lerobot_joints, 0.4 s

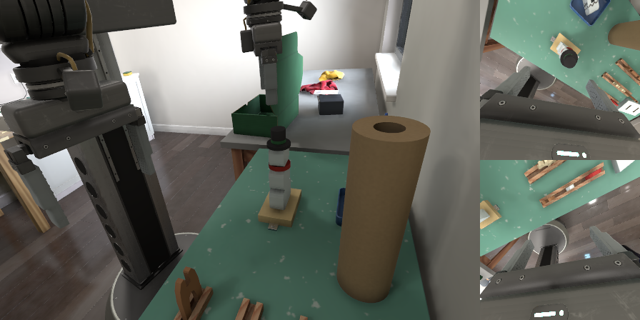R joints 83 41 -96 124 -84 -10 172, 416 -259 252, 0 0 -100, 0 -100 0, 110. L joints 107 7 -123 111 -55 5 -134, 453 86 287, 1 0 -100, 58 -81 0, 110. Torso joints 849. Base. Camera 727 -376 422, -55 69 -48, 81 57 -10
{"right_j1.pos": 83.1, "right_j2.pos": 41.1, "right_j3.pos": -96.1, "right_j4.pos": 123.7, "right_j5.pos": -84.0, "right_j6.pos": -10.2, "right_j7.pos": 172.4, "right_grip.pos": 100, "left_j1.pos": 107.2, "left_j2.pos": 7.3, "left_j3.pos": -123.5, "left_j4.pos": 111.2, "left_j5.pos": -55.4, "left_j6.pos": 5.1, "left_j7.pos": -133.8, "left_grip.pos": 100, "t1.pos": 848.5, "forward.pos": 0.0, "left.pos": 0.0, "turn_left.pos": 0.0}

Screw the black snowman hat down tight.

{"right_j1.pos": 83.1, "right_j2.pos": 41.1, "right_j3.pos": -96.1, "right_j4.pos": 123.6, "right_j5.pos": -83.9, "right_j6.pos": -10.2, "right_j7.pos": 172.2, "right_grip.pos": 100, "left_j1.pos": 108.7, "left_j2.pos": 10.1, "left_j3.pos": -122.7, "left_j4.pos": 122.9, "left_j5.pos": -56.0, "left_j6.pos": 0.9, "left_j7.pos": -119.2, "left_grip.pos": 100, "t1.pos": 848.6, "forward.pos": 0.0, "left.pos": 0.0, "turn_left.pos": 0.0}
